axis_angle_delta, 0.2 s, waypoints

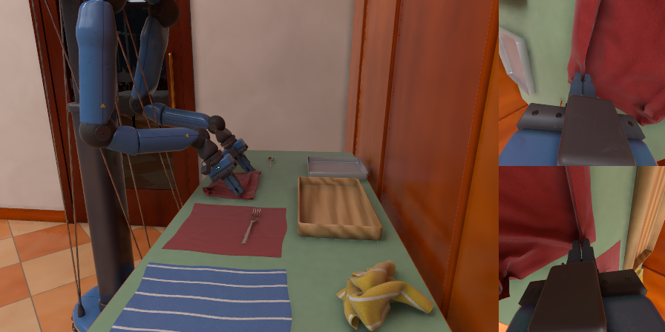R 393 -36 28, 59 1 -81, 81 0 59, 7. L 395 206 29, 59 1 -81, -81 -1 -59, 6. Base. Camera 597 -1183 468, -14 95 -29, 99 14 -1

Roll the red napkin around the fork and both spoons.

right position: -0.1 0.0 -0.1; gripper: 1.8
left position: -0.2 0.0 -0.2; rotation: -0.91 -0.41 0.02 0.5; gripper: 1.8
base: 0.0 0.0 0.0
